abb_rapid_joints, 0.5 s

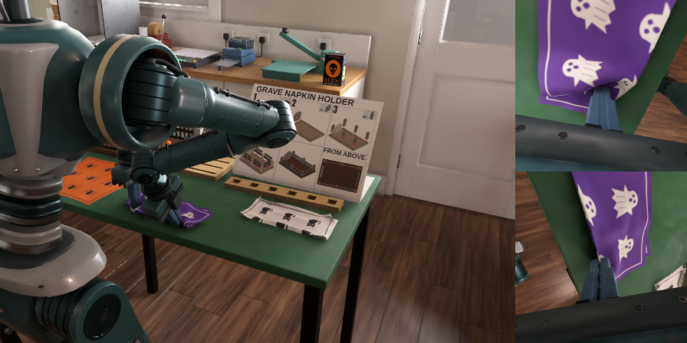R joints 70 23 -123 124 23 -84 30, 318 -78 25, 47 -1 -88, 88 1 47, 2. L joints 71 28 -109 106 64 -70 -4, 357 85 14, 1 0 -100, -100 -1 -1, 0. Torso joints 459. Base. Camera -514 -686 634, 82 38 -42, 43 -90 2
T_ROB_R: MoveAbsJ [69.8,23.2,-123.4,124.2,23.4,-83.5,30.1], vmax, fine, tool0;
T_ROB_R: g_MoveTo 1.7;
T_ROB_L: MoveAbsJ [70.8,28.3,-108.7,106.0,63.9,-69.6,-4.1], vmax, fine, tool0;
T_ROB_L: g_MoveTo 0.0;
Set_torso [459.2];
Set_base [0.0,0.0,0.0];

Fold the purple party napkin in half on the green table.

T_ROB_R: MoveAbsJ [69.8,23.1,-123.4,124.1,23.4,-83.5,30.1], vmax, fine, tool0;
T_ROB_R: g_MoveTo 0.0;
T_ROB_L: MoveAbsJ [70.8,30.1,-109.8,108.1,62.7,-68.9,-3.3], vmax, fine, tool0;
T_ROB_L: g_MoveTo 0.2;
Set_base [0.1,-0.1,0.0];
